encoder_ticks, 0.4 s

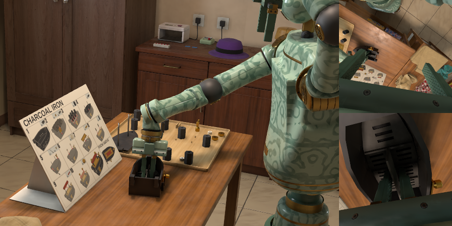R joints 64 2 -67 61 86 -91 -9, 536 41 818, 3 26 -96, -100 6 -1, 15. L joints -5 131 74 110 -88 146 -172, 243 228 1352, 5 0 -100, -1 100 -1, 110. Torso joints 324. Base. Camera 499 1714 1635, -1 -94 -33, -100 -1 6
2776,2073,1280,2740,3031,1010,1951,15,1995,3540,2887,3297,1052,3710,92,110,324,0,0,2048

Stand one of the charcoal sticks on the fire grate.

2789,2082,1283,2768,3048,984,1978,15,1996,3540,2887,3296,1052,3711,92,110,324,0,0,2048
